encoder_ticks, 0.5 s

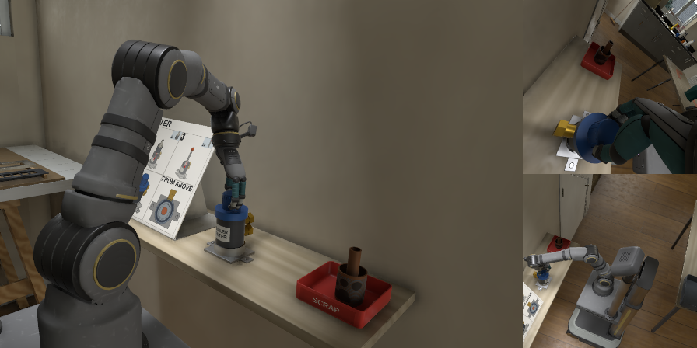R joints -12 20 16 87 -19 91 145, 434 129 133, 11 24 -97, -39 -88 -26, 36, tips 12 15 104, 18 64 106, 3 63 105. Torso joints 441. Base. Camera -138 -479 407, 71 65 -25, 69 -72 7
1906,2274,2230,3042,1837,3088,3699,36,12,15,104,18,64,106,3,63,105,441,0,0,2048

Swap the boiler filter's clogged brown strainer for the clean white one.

1913,2248,2244,3076,1804,3046,3582,38,12,14,104,18,65,106,3,64,105,441,0,0,2048
